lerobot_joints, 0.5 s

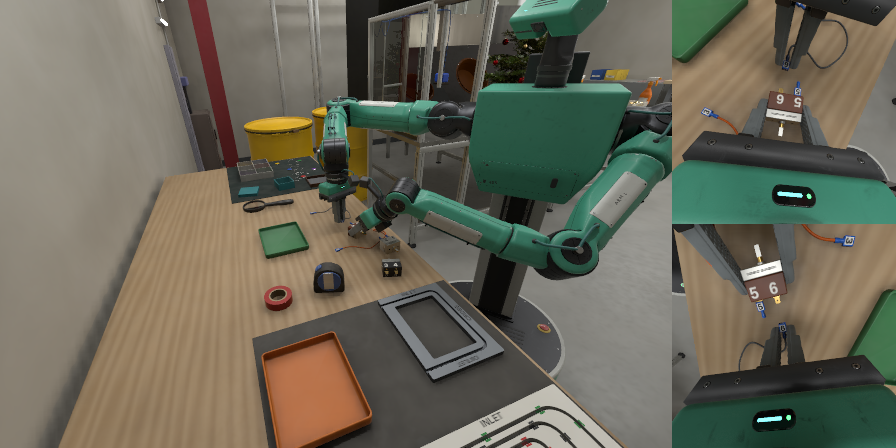R joints 18 92 -25 124 88 -80 -42, 414 -458 38, 3 5 -100, 97 -26 2, 9. L joints 55 -17 -71 77 -116 65 -21, 423 -384 23, -14 -69 -71, -98 20 0, 45. Torso joints 545. Camera 1108 10 479, -72 -50 -48, -55 83 -4
{"right_j1.pos": 18.0, "right_j2.pos": 91.7, "right_j3.pos": -25.1, "right_j4.pos": 123.8, "right_j5.pos": 88.4, "right_j6.pos": -80.1, "right_j7.pos": -42.0, "right_grip.pos": 8, "left_j1.pos": 55.2, "left_j2.pos": -17.4, "left_j3.pos": -70.6, "left_j4.pos": 76.9, "left_j5.pos": -116.4, "left_j6.pos": 65.2, "left_j7.pos": -21.0, "left_grip.pos": 40, "t1.pos": 545.0}

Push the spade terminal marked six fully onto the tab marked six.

{"right_j1.pos": 18.6, "right_j2.pos": 87.1, "right_j3.pos": -24.4, "right_j4.pos": 124.4, "right_j5.pos": 85.6, "right_j6.pos": -83.7, "right_j7.pos": -42.6, "right_grip.pos": 0, "left_j1.pos": 55.2, "left_j2.pos": -17.4, "left_j3.pos": -70.6, "left_j4.pos": 77.0, "left_j5.pos": -116.4, "left_j6.pos": 65.2, "left_j7.pos": -20.9, "left_grip.pos": 28, "t1.pos": 545.1}
